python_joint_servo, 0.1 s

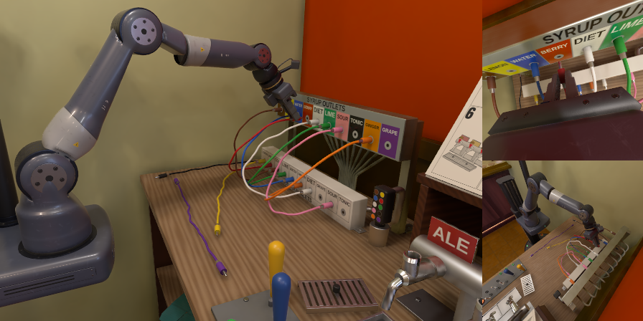R joints -10 43 52 -8 48 13, 748 92 1122, 61 0 -79, -1 -100 0, 13. Torso joints 518. Base. Camera 164 -813 1335, 38 86 -32, 91 -41 0
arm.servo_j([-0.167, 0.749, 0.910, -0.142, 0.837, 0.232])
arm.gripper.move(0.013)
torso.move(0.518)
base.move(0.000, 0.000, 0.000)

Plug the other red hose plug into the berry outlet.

arm.servo_j([-0.166, 0.758, 0.898, -0.143, 0.839, 0.232])
arm.gripper.move(0.000)
